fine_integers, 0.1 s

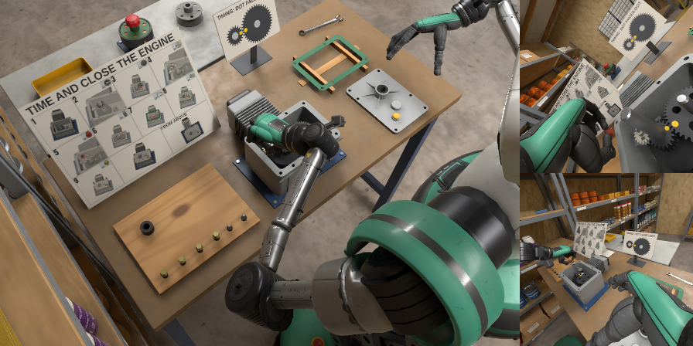R 370 -306 1128, -30 64 -71, 91 42 0, 96, tips 15 -12 123, 21 106 124, 4 106 125, -13 107 122, -28 104 102. L 477 89 1023, 28 26 -92, -96 -1 -29, 1, tips 18 -34 106, 19 -57 108, 6 -45 63, -10 -43 56, -22 -42 51. Base. Camera 5 471 1926, 39 -32 -87, -63 -78 0
36964,-30604,112809,-13048,-20403,-5380,9600,1497,-1202,12307,2111,10570,12422,396,10623,12529,-1254,10673,12161,-2813,10439,10221,47684,8944,102296,-19905,18920,-328,142,1780,-3443,10589,1863,-5695,10813,624,-4475,6269,-994,-4279,5567,-2196,-4215,5061,0,0,0

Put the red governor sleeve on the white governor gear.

36956,-30562,112821,-13051,-20406,-5375,9600,1493,-1192,12310,2112,10562,12425,393,10616,12531,-1256,10666,12164,-2813,10435,10223,47670,11636,102538,-19986,18930,-123,0,1800,-3849,10377,1931,-5323,10572,626,-4479,6263,-1006,-4305,5562,-2160,-4216,5050,2,0,-1
